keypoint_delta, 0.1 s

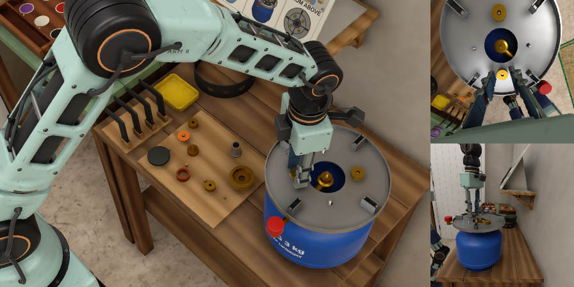R 137 973 610, 0 100 0, 22 0 -98, 34. Camera 1214, -2 82 57, 100 2 0

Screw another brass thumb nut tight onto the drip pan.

R500500500476500488524500512
